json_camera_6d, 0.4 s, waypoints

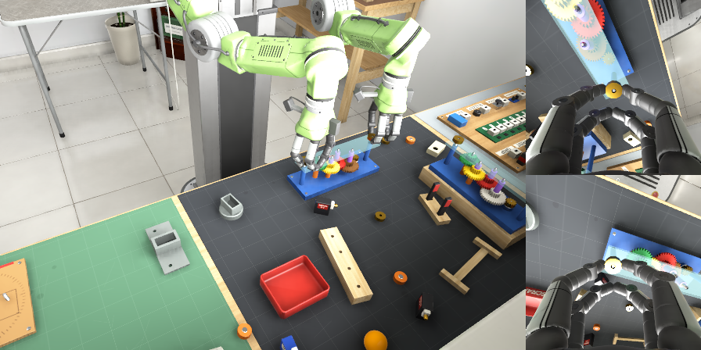R 115 -31 899, -2 75 66, 65 -49 57, 19, tips 19 -17 146, 18 18 146, -18 6 143, -18 -7 142. L 302 -102 990, -1 73 68, -1 -69 73, 19, tips 19 18 146, 18 -17 146, -18 -7 142, -18 5 142. Base. Camera 688, 6 -72 -69
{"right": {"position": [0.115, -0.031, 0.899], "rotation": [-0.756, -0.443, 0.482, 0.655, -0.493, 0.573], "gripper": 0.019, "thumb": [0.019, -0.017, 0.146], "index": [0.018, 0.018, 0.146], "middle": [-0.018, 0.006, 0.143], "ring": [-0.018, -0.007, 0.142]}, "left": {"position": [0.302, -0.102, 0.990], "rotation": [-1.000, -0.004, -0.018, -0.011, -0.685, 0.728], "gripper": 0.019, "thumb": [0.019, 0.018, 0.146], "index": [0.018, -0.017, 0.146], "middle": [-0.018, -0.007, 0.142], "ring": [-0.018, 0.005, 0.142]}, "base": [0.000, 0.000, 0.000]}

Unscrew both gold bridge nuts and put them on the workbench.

{"right": {"position": [0.119, -0.041, 0.911], "rotation": [-0.978, 0.140, -0.152, -0.206, -0.682, 0.702], "gripper": 0.003, "thumb": [0.019, -0.005, 0.142], "index": [0.018, 0.003, 0.141], "middle": [-0.018, 0.004, 0.141], "ring": [-0.018, -0.003, 0.141]}, "left": {"position": [0.295, -0.112, 1.000], "rotation": [-0.598, 0.560, -0.574, -0.801, -0.445, 0.400], "gripper": 0.003, "thumb": [0.019, 0.005, 0.141], "index": [0.018, 0.002, 0.138], "middle": [-0.018, -0.002, 0.140], "ring": [-0.018, -0.001, 0.139]}, "base": [0.000, 0.001, 0.000]}
